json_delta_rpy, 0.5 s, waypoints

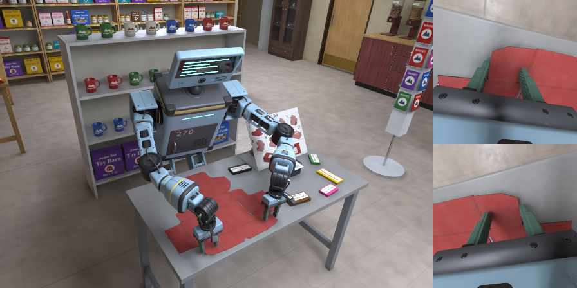R 655 -151 21, -1 9 -100, 13 -99 -9, 52. L 605 184 22, 2 -10 -100, 13 -99 10, 52. Base. Camera 1466 -546 1014, -78 39 -49, 43 90 4

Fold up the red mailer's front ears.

{"right": {"position": {"x": -3.6, "y": 21.4, "z": 45.0}, "rotation": {"roll": 9.7, "pitch": 1.2, "yaw": 0.6}, "grip": 0.46}, "left": {"position": {"x": 2.5, "y": -20.8, "z": 45.1}, "rotation": {"roll": -9.8, "pitch": -1.7, "yaw": 0.0}, "grip": 0.46}, "base": {"forward": 0.0, "left": -0.1, "turn_left": 0.0}}
